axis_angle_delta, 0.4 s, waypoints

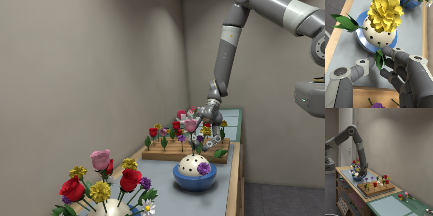R 504 -28 119, 23 62 -75, 91 15 39, 23, tips 0 -22 175, 30 15 177, 0 24 178, -30 15 176. Base. Camera 321 837 426, 35 -92 -16, -94 -34 -9

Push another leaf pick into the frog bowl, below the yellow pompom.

position: 0.0 0.3 0.0; rotation: 0.69 0.36 0.63 0.3; gripper: 2.8; thumb: 0.0 -0.3 0.0; index: 0.0 0.3 0.0; middle: 0.0 0.3 0.0; ring: 0.0 0.3 0.0
base: 0.0 0.0 0.0
